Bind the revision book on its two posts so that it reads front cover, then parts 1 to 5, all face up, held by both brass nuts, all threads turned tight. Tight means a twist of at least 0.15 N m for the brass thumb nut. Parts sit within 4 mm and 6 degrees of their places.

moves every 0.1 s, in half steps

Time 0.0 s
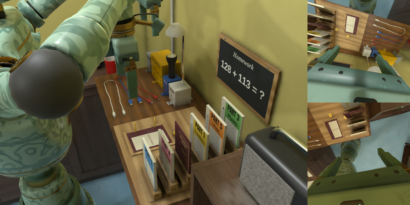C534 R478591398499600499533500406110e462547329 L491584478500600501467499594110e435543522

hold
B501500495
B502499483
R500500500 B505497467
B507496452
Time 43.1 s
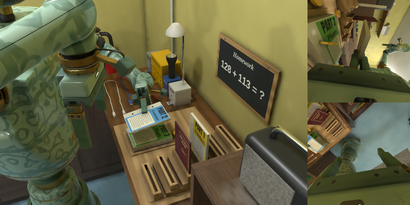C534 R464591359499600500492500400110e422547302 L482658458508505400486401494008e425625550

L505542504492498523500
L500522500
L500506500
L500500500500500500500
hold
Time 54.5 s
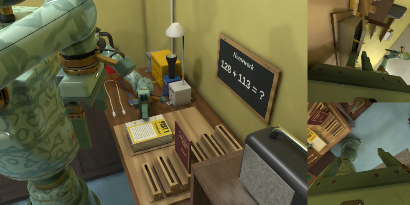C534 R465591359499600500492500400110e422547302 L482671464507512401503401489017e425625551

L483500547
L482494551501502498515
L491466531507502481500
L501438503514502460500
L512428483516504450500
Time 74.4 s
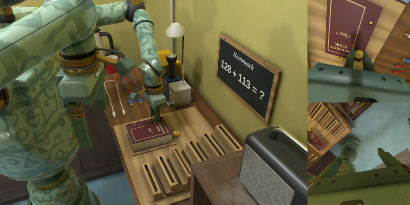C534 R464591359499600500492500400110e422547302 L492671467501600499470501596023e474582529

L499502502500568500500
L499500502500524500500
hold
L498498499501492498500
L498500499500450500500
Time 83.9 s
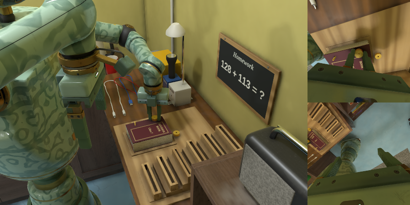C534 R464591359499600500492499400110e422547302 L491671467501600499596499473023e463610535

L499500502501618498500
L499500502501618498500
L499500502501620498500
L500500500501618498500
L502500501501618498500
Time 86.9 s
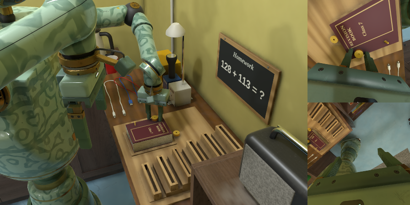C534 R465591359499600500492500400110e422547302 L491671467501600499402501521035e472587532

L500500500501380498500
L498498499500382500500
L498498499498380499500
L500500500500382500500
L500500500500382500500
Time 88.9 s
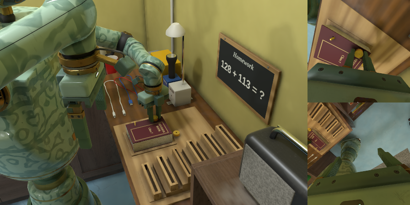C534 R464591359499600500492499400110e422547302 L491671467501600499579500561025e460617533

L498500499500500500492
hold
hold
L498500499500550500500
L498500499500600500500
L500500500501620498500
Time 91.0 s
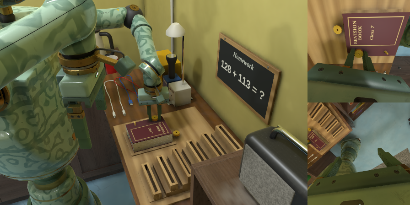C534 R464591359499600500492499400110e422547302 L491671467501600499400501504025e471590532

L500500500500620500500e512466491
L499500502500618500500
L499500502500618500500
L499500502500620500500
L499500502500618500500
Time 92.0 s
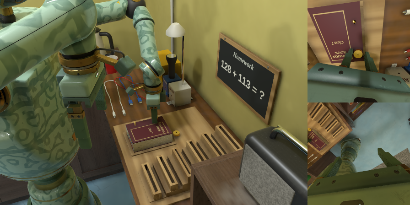C534 R465591359499600500492499400110e422547302 L491671467501600499500501600035e475579528

L501498498500450500500
L500500500500404500500
L498500499500384500500
L498500499500382500500
L500500500500380500500
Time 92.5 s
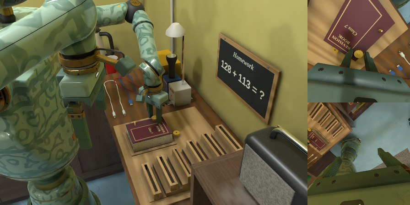C534 R465591359499600500492500400110e422547302 L491671467501600499421501561035e473584530

L500498500500380500500
L500498500500380500500
L498500499500382500500
L498500499501382498500
L498500499501382498500
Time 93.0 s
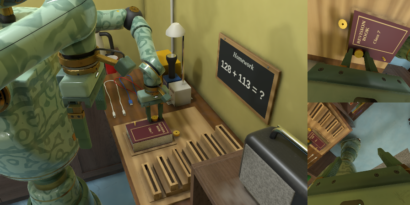C534 R465591359499600500492500400110e422547302 L491671467501600500410501456035e471592533

L500500500498380499500
L500500500498380499500
L498500499500382500500
L498500499500382500500
L500500500500382500500
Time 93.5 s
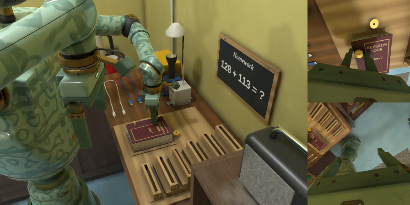C534 R465591359499600500492500400110e422547302 L491671467501600499501499400035e468600535

L500500500500380500500e491522501
L500500500500382500500
L498500499500382500500
L498500499499380502500
L498498499499382502500
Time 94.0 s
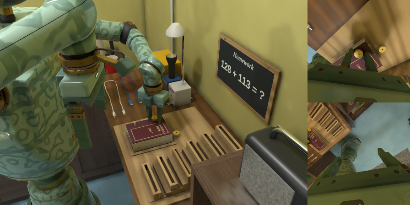C534 R464591359499600500492500400110e422547302 L491671467501600499586499448035e465607535

L500498500500382500500
L501500498500380500500
L499500497500380500500
L498500499500390500484
L499500502500432500500
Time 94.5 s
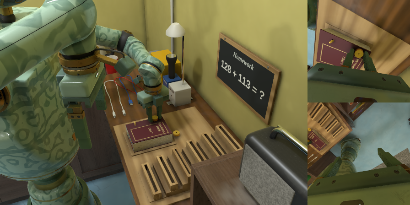C534 R465591359499600500492500400110e422547302 L491671467502600499582499557024e461616534

L500500500500476500500
hold
L500500500500508500500
L500500500500550500494
L500500500500596500500
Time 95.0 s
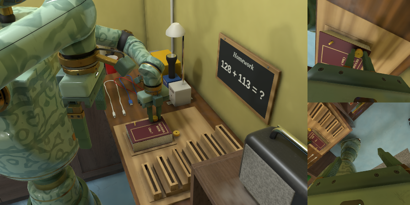C534 R464591359499600500492499400110e422547302 L491671467501600499592499539023e461616534

L499500502500616500500
L499500502501618498500
L499500502501618498500
L499500502501618498500
L501500503501618498500
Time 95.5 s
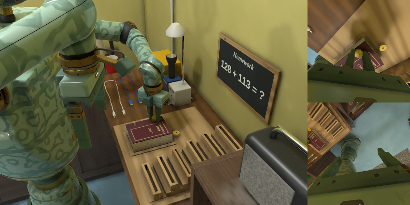C534 R464591359499600500492499400110e422547302 L491671467501600499576499434023e465607535

L502500501501618498500
L502500501501618498500
L502500501501620498500
L502500501501620498500e513464498
L502500501499620497500
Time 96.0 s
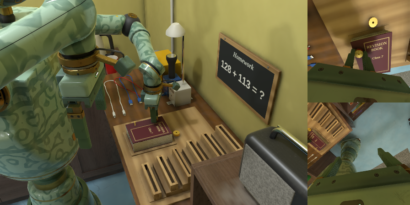C534 R464591359499600500492499400110e422547302 L491671467501600499474500403023e468599534

L502500501499618497500
L502500501501618498500
L502500501501618498500
L502500501501618498500
L502500501501620498500
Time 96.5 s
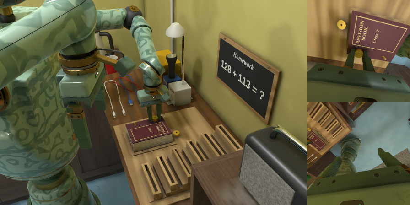C534 R464591359499600500492499400110e422547302 L491671467501600499402501481023e471591533

L500500500501620498500
L500500500501618498500
L500500500500618500500
L499500502500620500500
L499500502500612500500e508470488
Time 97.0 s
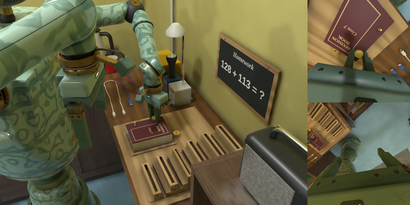C534 R464591359499600500492500400110e422547302 L491671467501600499431501572023e473584530

L499500502501570498500
L499500502501526498500
hold
hold
L499500502500542500500
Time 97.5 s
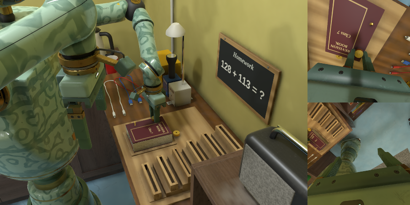C534 R465591359499600500492500400110e422547302 L491671467502600499459502591023e474581529

L499500502500582500500
L499500502502598501500
L497500501502600501500
L497500503502598501500
L499500504502590501500
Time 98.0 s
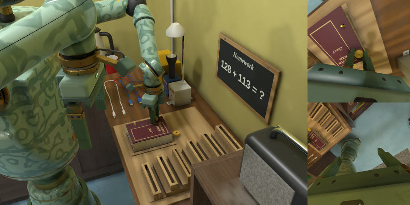C534 R464591359499600500492500400110e422547302 L491671467501600499545500589024e475576526

L499500504500558500500
hold
L501498503502504501492
hold
hold
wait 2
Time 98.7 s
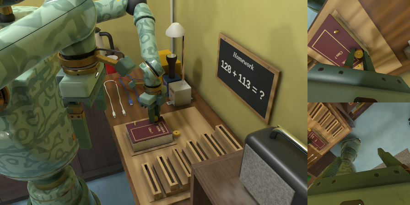C534 R464591359499600500492500400110e422547302 L491671467501600499559500581024e476574525

L501500503501500498516
hold
L499498502
hold
L498484499500498500500
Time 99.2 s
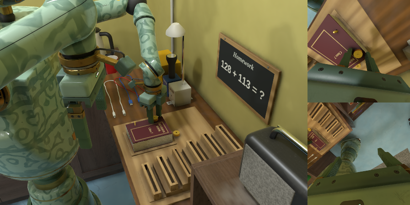C534 R465591359499600500492499400110e422547302 L491671467501600499559500580040e476574525

L500460500500492500500
L503456499500470500500
L506474496500436500500
L511492493500412500500
L513500492499404502500
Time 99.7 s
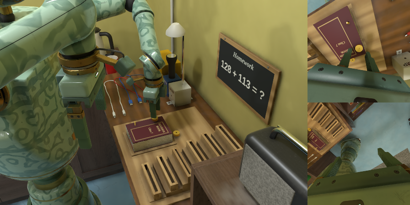C534 R464591359499600500492500400110e422547302 L493664467502600500520500598040e475572527

L513502494499404502500
L512502496500404500500
L511502493500404500500
L513502494500404500500
L513502494500404500500
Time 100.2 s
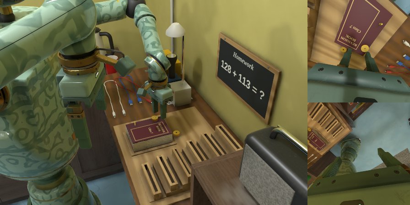C534 R464591359499600500492500400110e422547302 L496664465500600500435501576040e475578527

L513502494501404498500
L513500494501404498500
L511500493500404500500
L513502494500404500500
L513502494500404500500
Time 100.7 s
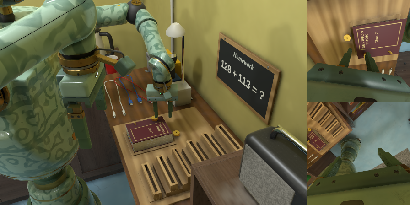C534 R464591359499600500492500400110e422547302 L500665463500600500400500496040e475584527

L513502494501404498500
L513502494501404498500
L513500494500404500500e502514494
L512500496500404500500
L513502494500404500500
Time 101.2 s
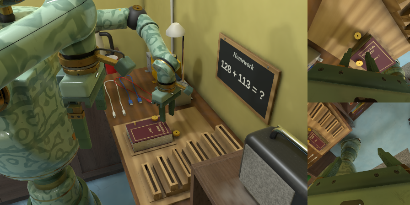C534 R465591359499600500492500400110e422547302 L504665461500600500442500419040e476589525

L513502494500404500500
L513502494501406498500
L515504495501406498500
L520512492500422500500
L530522487500450500500
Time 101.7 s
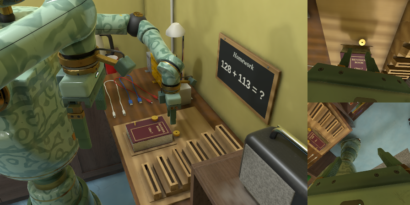C534 R464591359499600500492499400110e422547302 L508667460501600499523499403040e476595523

L527524489500476500500
L515512495500492500500
L503502499
hold
hold
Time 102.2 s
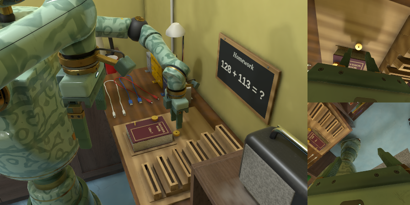C534 R464591359499600500492499400110e422547302 L512670458500600500533499406040e477598520

hold
L500520500501500498497
L500540500
L498548499
L500546500
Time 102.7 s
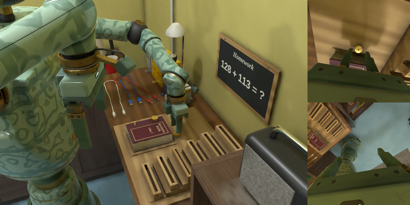C534 R464591359499600500492499400110e422547302 L512677458501600500533500406037e476602518

L499540502
L500530500499500497500
L500516500
L500506500500500500481
hold
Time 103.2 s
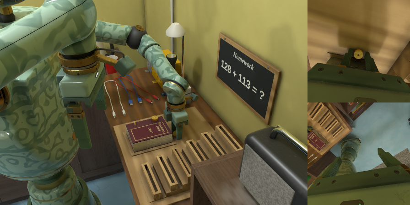C534 R464591359499600500492500400110e422547302 L512684458502600500533499406036e475606517

hold
hold
L498496499
L498476499498500499494
L500452500
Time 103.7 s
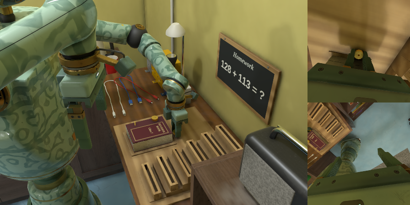C534 R465591359499600500492500400110e422547302 L512681458502600499533499406023e476605518

L499428502500500500500
L493414502
L470424502502498501500
L446444502501490503500
L425470501499462502500
